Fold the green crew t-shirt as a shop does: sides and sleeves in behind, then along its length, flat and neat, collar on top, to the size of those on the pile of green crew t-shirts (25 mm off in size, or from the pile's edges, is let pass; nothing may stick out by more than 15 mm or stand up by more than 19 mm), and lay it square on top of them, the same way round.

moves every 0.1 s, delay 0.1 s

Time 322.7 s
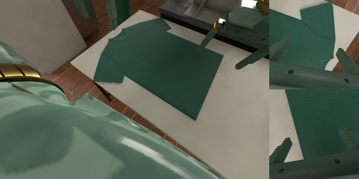C565 R565557302500600501413499550110e610508244 L471547332499600500414500550110e402511322 E530565

hold
L500499499 E491499
E469495
R500499499 E438490
E404485
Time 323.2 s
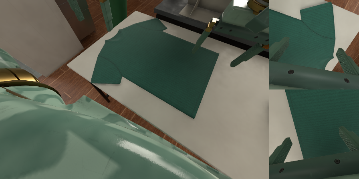C565 R558557308500600501409500541110e609508255 L461547328499600499409500541110e394511311 E524564

E377481
E359478
E353477
E359477
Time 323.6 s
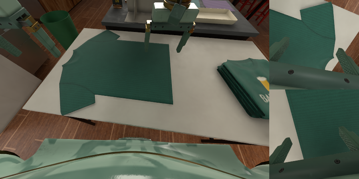C560 R511558326499600500401500487110e581509307 L418549292500600499401500487110e369512242 E492559

E378481
E409485
E445491
hold
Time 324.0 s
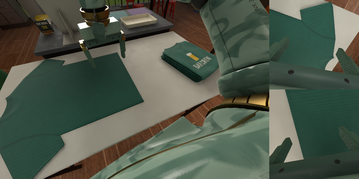C555 R469559320499600500416499445110e541511334 L400550249500600499416500446110e378514183 E467555

hold
hold
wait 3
R500500499 L500500500
R500501500 L500501500
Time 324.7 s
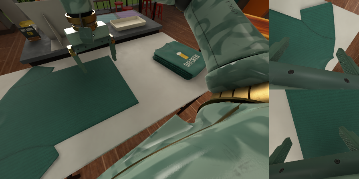C555 R466560319499600500418499443110e538511335 L399550246500600499418500443110e380514179 E465555

Re500497499 Le500497499
Re501494498 Le501493498
Re501493497 Le501490497
R501501499e501493497 Le501490497
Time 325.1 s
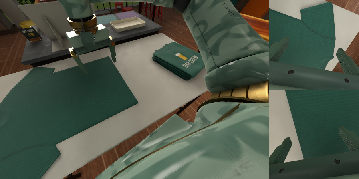C555 R465564321499600500418500443110e537513336 L398554248500600499418500443110e379516180 E465555

Re501491497 Le501489497
Re501492497 L500500500e501490497
R501499499e501493498 Le501492498
Re501495498 L501499499e501495498
